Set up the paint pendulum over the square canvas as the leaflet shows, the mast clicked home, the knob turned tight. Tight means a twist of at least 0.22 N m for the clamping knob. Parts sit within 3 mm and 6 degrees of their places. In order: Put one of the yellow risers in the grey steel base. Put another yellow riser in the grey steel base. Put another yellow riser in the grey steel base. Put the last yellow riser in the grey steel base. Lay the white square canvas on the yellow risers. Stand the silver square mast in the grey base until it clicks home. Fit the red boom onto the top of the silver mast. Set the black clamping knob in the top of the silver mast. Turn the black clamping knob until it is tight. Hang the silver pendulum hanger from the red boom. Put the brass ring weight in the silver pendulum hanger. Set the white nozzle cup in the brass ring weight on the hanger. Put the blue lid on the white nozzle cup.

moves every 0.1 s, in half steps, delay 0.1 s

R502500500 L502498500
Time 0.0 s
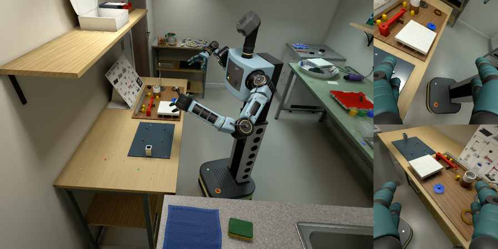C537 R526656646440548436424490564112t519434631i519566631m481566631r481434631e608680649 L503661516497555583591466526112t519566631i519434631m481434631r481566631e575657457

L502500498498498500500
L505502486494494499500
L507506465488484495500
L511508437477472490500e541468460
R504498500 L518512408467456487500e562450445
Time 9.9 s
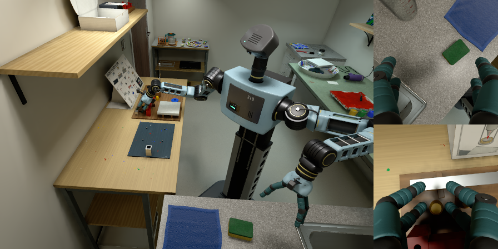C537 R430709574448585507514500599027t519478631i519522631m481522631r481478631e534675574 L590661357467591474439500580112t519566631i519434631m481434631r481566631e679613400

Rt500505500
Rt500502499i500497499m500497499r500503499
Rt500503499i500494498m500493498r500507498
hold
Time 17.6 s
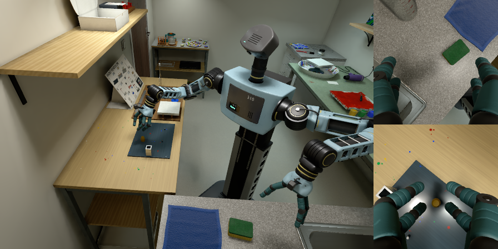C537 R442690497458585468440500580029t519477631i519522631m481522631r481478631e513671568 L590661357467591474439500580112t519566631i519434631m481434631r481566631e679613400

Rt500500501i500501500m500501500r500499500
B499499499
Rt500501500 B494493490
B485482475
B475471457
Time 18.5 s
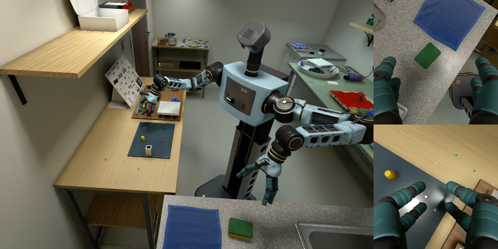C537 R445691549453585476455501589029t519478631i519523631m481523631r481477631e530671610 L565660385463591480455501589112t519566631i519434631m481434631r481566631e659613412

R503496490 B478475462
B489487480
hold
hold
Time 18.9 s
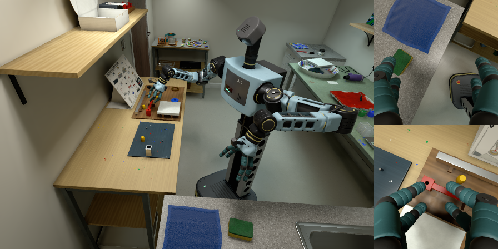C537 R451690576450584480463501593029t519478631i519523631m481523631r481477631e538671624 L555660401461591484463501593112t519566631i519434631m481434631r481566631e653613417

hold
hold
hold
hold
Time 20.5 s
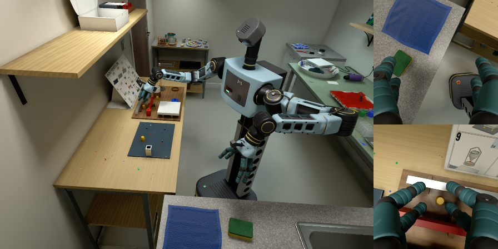C537 R429696585448585492486500599029t519478631i519523631m481523631r481477631e525669618 L555661399461591484463500593112t519566631i519434631m481434631r481566631e653613417

hold
hold
hold
R502512500
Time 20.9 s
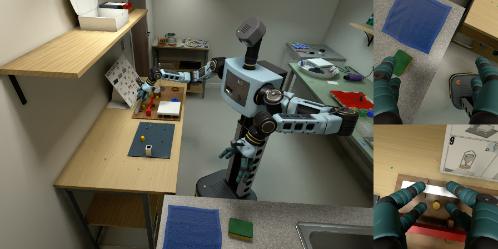C537 R428696585448585493487500599029t519478631i519523631m481523631r481477631e525669618 L555661399461591484463500593112t519566631i519434631m481434631r481566631e653613417

R504528502
R506550501500502500500
R506566503
R504564502
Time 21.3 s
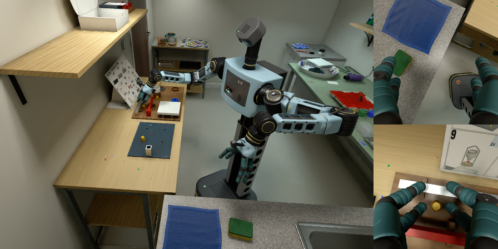C537 R429702585448585493488500599029t519478631i519523631m481523631r481477631e527670618 L555661399461591484463500593112t519566631i519434631m481434631r481566631e653613417

R504554502
R502532500
hold
R502504502
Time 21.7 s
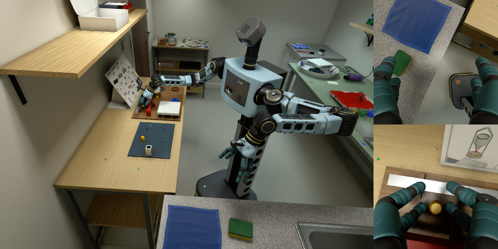C537 R429709586448585494488500599029t519478631i519523631m481523631r481477631e528672617 L555661399461591484463500593112t519566631i519434631m481434631r481566631e653613417

Rt500505500i500496500m500496500r500504500
hold
Rm500496500
Rt500503500i500496500m500496500r500504500
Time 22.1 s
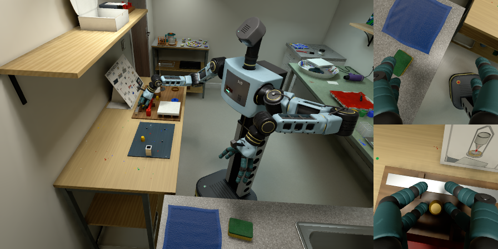C537 R429709586447585493488500599021t519482631i519519631m481519631r481481631e528672617 L555661399461591484463500593112t519566631i519434631m481434631r481566631e653613417

Rt500502500i500496500m500496500r500504500
Rt500502499i500497499m500497499r500503499
Rt500503498i500496498m500495498r500505498
Rt500504499i500495498m500493498r500506498
Ri500496499
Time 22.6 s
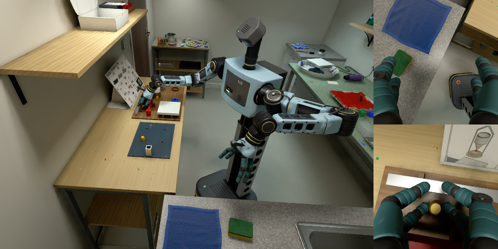C537 R429709586447585494488500599014t519485630i519515630m481518631r481482630e528672617 L555661399461591484463500593112t519566631i519434631m481434631r481566631e653613417

hold
hold
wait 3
R502486500e498502496
R502470500e496498498
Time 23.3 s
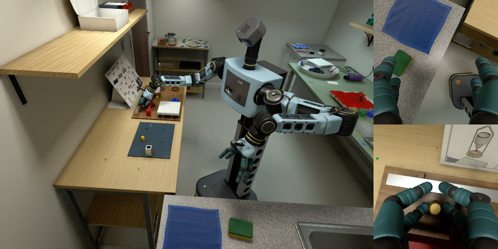C537 R429709586447585494488500599008t519488630i519512629m481517631r481482630e528672617 L555661399461591484463500593112t519566631i519434631m481434631r481566631e653613417

R504438496500498500500e488490503
R507414485500496500500e481480508
R516412453500486500500e478482502
R529426415500476500500e475488494
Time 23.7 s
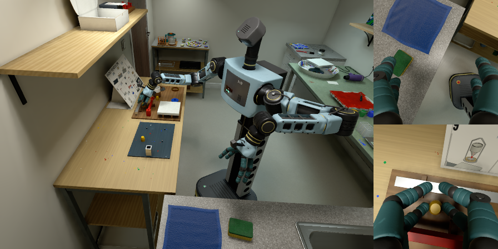C537 R429700584447585493487500599008t519488630i519512629m481517631r481482630e526670618 L555661399461591484463500593112t519566631i519434631m481434631r481566631e653613417

R539452386500468500500e476498482
R543474370500464500500e478506474
R545494364500464500500e479512466
R545506362500462500500e479516460
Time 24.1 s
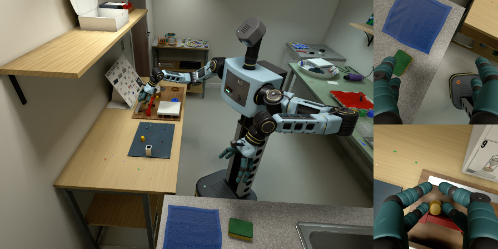C537 R435692567449585485470499596008t519488630i519512629m481517631r481482630e523670614 L555661399461591484463500593112t519566631i519434631m481434631r481566631e653613417

R545518362498462500500e480520453
R543528364498462500500e482524449
R542536372498464500500e486524449
R537540385498468500500e488524451
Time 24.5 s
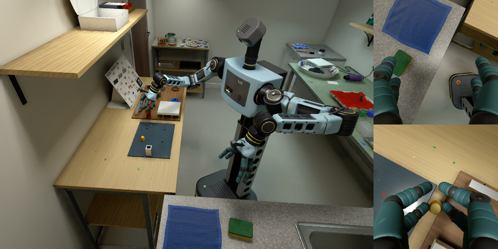C537 R442695545453585475452499588008t519488630i519512629m481517631r481482630e520674607 L555661399461591484463500593112t519566631i519434631m481434631r481566631e653613417

R531536411498476500500e493518460
R521528438498482500500e496514470
R513518467
R507508485
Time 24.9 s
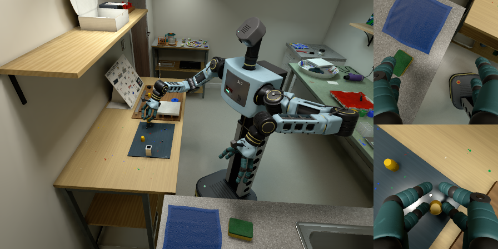C537 R446701530457585469441499581008t519488630i519512629m481517631r481482630e519676602 L555661399461591484463500593112t519566631i519434631m481434631r481566631e653613417

hold
hold
hold
R494504497
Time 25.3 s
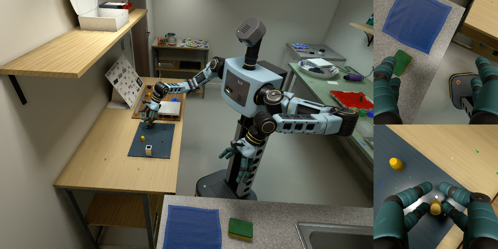C537 R447701529457585468440500580008t519488630i519512629m481517631r481482630e519676601 L555661399461591484463500593112t519566631i519434631m481434631r481566631e653613417

R485510491
R479516488
R481520490
R485520493
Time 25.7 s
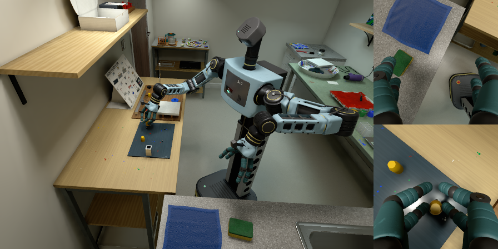C537 R444704527458585468440500580008t519488630i519512629m481517631r481482630e518677599 L555661399461591484463500593112t519566631i519434631m481434631r481566631e653613417

R494520499
R500522500
R502524502
R502522502
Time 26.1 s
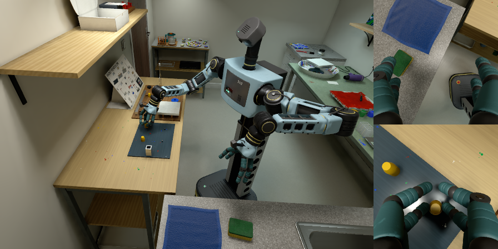C537 R443707527458585468440500580008t519488630i519512629m481517631r481482630e518677598 L555661399461591484463500593112t519566631i519434631m481434631r481566631e653613417

R500518502
R500512502
hold
hold
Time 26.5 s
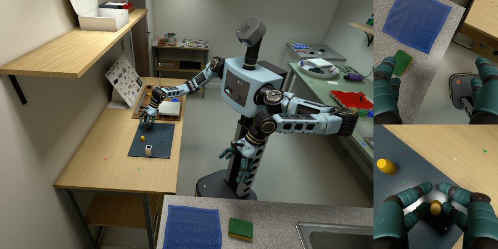C537 R443710527458585468440500580008t519488630i519512629m481517631r481482630e519678598 L555661399461591484463500593112t519566631i519434631m481434631r481566631e653613417

R502500502
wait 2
Rt500499500i500501500m500496498r500505499
Rt500495501i500506502m500500499r500501500
Rt500490501i500510502m500505500r500495500
Rt500489501i500511502m500507501r500494501
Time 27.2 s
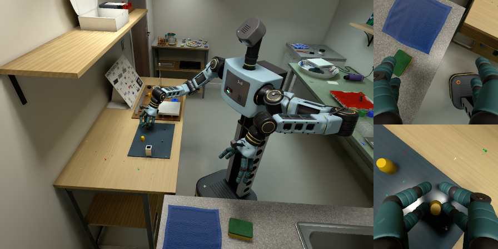C537 R443710527458585468440500580016t519484630i519516630m481518630r481482631e519678598 L555661399461591484463500593112t519566631i519434631m481434631r481566631e653613417

Rm500507501r500493501
Rm500504500r500496500
hold
hold
R502494502t500497500i500504500m500503500r500497500
